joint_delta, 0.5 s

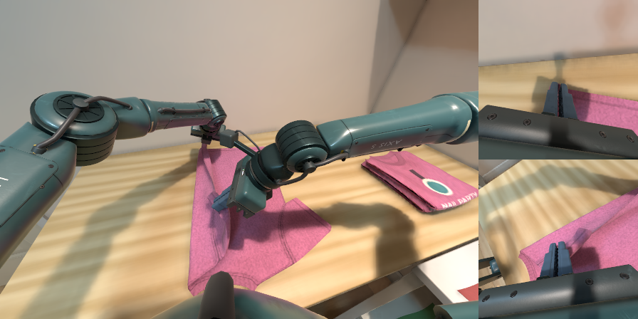R joints 107 40 -104 131 -93 41 -161, 348 13 897, 15 62 -77, 97 -24 -1, 3. L joints 100 -2 -125 48 82 -60 52, 703 73 835, 57 24 -78, -1 -95 -30, 4. Torso joints 263. Base. Camera 115 -8 1203, 78 -7 -63, -9 -100 0

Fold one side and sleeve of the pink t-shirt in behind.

R500501501499503501497498 L498498501495501497495502 B500500500
